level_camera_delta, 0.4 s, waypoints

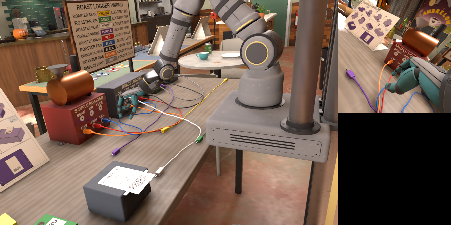R -188 358 895, -26 92 -29, -96 -20 21, 14, tips 13 21 104, 12 58 105, 5 36 62. Base. Camera 448, -3 37 93, 100 8 0

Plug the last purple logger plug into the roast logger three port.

R503521430463538490499t500500500i500500500m500500500
